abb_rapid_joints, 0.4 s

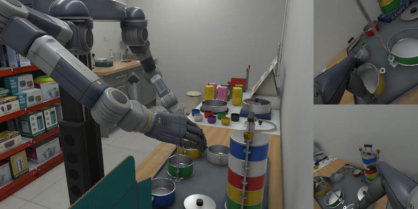R joints 76 99 -130 94 12 35 117, 447 -258 287, -8 71 -70, 98 20 9, 96, tips 15 -17 120, 21 112 122, 4 112 123, -12 112 118, -29 110 99. L joints 87 39 -138 101 -8 -50 62, 372 159 44, 0 0 -100, -100 8 0, 96, tips 15 15 122, 21 -108 123, 4 -107 125, -12 -108 121, -27 -98 106. Torso joints 781. Base. Camera 660 -882 575, -38 88 -29, 92 39 -2
T_ROB_R: MoveAbsJ [76.0,98.8,-130.3,93.5,11.6,35.0,117.0], vmax, fine, tool0;
T_ROB_R: g_MoveTo 96.0;
T_ROB_R: Set_thumb [14.9,-17.2,120.4];
T_ROB_R: Set_index [20.9,111.6,121.6];
T_ROB_R: Set_middle [3.6,111.9,122.5];
T_ROB_R: Set_ring [-12.5,112.3,118.5];
T_ROB_R: Set_little [-28.5,109.5,98.8];
T_ROB_L: MoveAbsJ [87.3,38.9,-138.3,101.4,-8.1,-49.6,62.3], vmax, fine, tool0;
T_ROB_L: g_MoveTo 96.0;
T_ROB_L: Set_thumb [14.9,15.3,121.8];
T_ROB_L: Set_index [21.0,-107.9,123.3];
T_ROB_L: Set_middle [4.0,-107.1,125.3];
T_ROB_L: Set_ring [-12.5,-107.8,121.3];
T_ROB_L: Set_little [-27.1,-98.0,105.5];
Set_torso [780.6];
Set_base [0.0,0.0,0.0];

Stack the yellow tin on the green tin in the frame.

T_ROB_R: Set_thumb [14.9,-17.4,119.8];
T_ROB_R: Set_middle [3.7,111.2,121.9];
T_ROB_R: Set_ring [-12.4,112.1,118.5];
T_ROB_R: Set_little [-28.5,109.6,98.9];
T_ROB_L: MoveAbsJ [87.3,38.9,-138.4,101.3,-8.1,-49.5,62.3], vmax, fine, tool0;
T_ROB_L: g_MoveTo 90.1;
T_ROB_L: Set_thumb [14.9,14.2,121.8];
T_ROB_L: Set_index [21.0,-106.9,123.3];
T_ROB_L: Set_middle [4.0,-97.2,125.1];
T_ROB_L: Set_ring [-12.4,-99.2,121.6];
T_ROB_L: Set_little [-27.3,-90.4,108.6];
Set_base [0.1,0.0,0.0];
